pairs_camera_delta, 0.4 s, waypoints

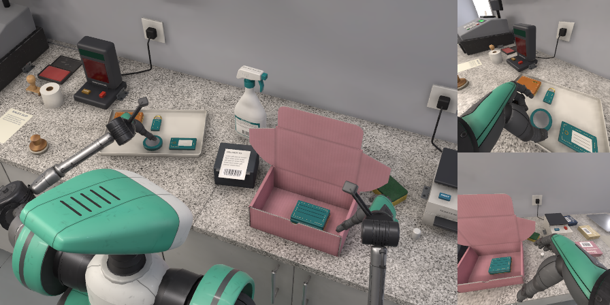R 301 145 1327, -33 27 91, 76 -49 42, 96, tips 15 -12 123, 21 106 124, 4 106 125, -13 107 122, -28 104 102. L -263 -69 1781, 48 29 83, 64 53 -56, 50, tips 15 -2 125, 15 -92 125, 6 -43 74, -10 -40 66, -21 -39 59. Base. Camera 1295, -5 -69 -72

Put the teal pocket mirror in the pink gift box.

R: position x=+0 y=+0 z=+0 | L: position x=+13 y=+38 z=+51 rotation rx=-0.1 ry=+0.4 rz=+0.4 grip=+1 thumb thumb_x=+0 thumb_y=+0 thumb_z=+0 index index_x=+0 index_y=+0 index_z=+0 middle middle_x=+0 middle_y=+0 middle_z=-1 ring ring_x=+0 ring_y=+0 ring_z=-1 little little_x=+0 little_y=+0 little_z=+0
